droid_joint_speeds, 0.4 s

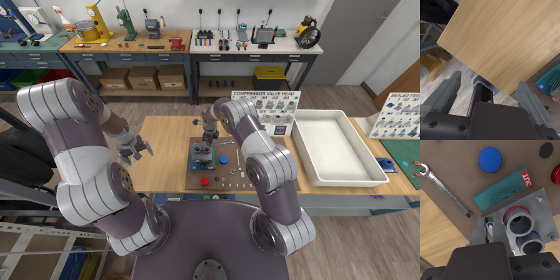R joints -23 48 23 70 0 39 133, 500 3 129, 0 0 -100, -94 34 0, 13. L joints 25 16 26 111 0 27 4, 364 332 216, 1 0 -100, 49 -87 0, 94. Torso joints 853. Base. Head 0 55. Camera 15 2 858, 57 0 -82, 0 -100 0

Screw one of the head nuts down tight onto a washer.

[0.00, 0.00, 0.00, 0.00, 0.00, 0.00, 0.03, 0.70, 0.00, 0.00, 0.00, 0.00, 0.00, 0.00, 0.00, 0.00, 0.000, 0.000, 0.000, 0.000, 0.00, 0.00]
